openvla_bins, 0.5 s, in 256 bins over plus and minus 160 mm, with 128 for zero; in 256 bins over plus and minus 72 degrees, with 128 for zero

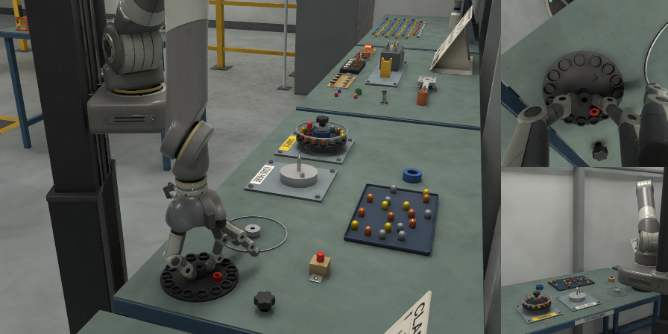R -102 201 1116, 4 90 43, 81 -29 51, 20, tips 0 -23 175, 30 111 168, 0 21 177, -30 114 165. Base. Camera 666, 0 -91 -41

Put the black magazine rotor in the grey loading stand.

139 85 132 128 145 136 11 128 122 131 128 124 131 128 136 133 128 118 134 128 128 128
